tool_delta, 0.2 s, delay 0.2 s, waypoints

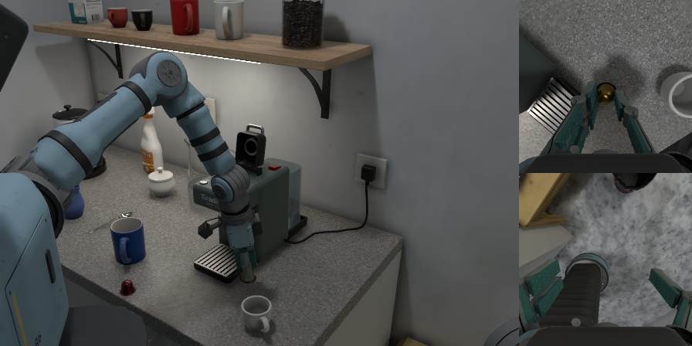R 232 549 310, 0 100 0, 16 0 -99, 120. L -31 632 894, 12 98 15, 12 13 -98, 25. Camera 698, 0 41 91, 100 1 0

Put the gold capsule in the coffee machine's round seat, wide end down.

R499500499500500500500 L498495411499500501497
